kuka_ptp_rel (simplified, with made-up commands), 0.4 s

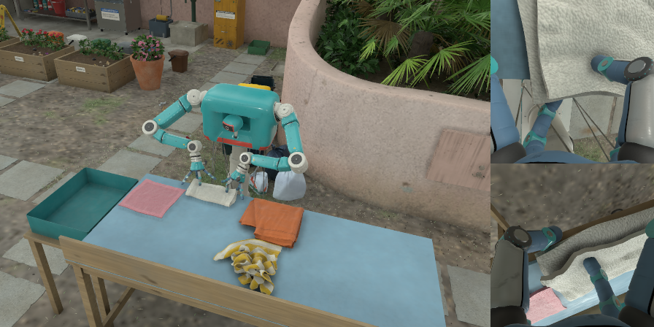R joints 41 50 -75 131 26 -71 58, 339 -140 808, 38 28 -88, 73 50 47, 35, tips 0 -22 123, 96 0 109, 0 26 124, -96 0 108. L joints 54 37 -87 124 26 -72 -110, 341 58 805, 38 -28 -88, 72 -50 47, 43, tips 0 33 123, 96 0 109, 0 -24 123, -94 0 111. Torso joints 462. Base. Camera 1968 576 2095, -81 -22 -54, -30 95 5

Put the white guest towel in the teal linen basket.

R: PTP_REL {A1 0.61, A2 -0.49, A3 0.28, A4 -0.50, A5 0.74, A6 -0.19, A7 -0.16}
R: GRIP(19.0)
R: SET_thumb({thumb_x 0.0, thumb_y 6.2, thumb_z 0.1})
R: SET_middle({middle_x 0.0, middle_y -6.0, middle_z -0.4})
L: PTP_REL {A1 -0.35, A2 -0.47, A3 1.29, A4 -0.71, A5 0.73, A6 -0.30, A7 -1.23}
L: GRIP(36.3)
L: SET_middle({middle_x 0.0, middle_y 5.7, middle_z 0.1})
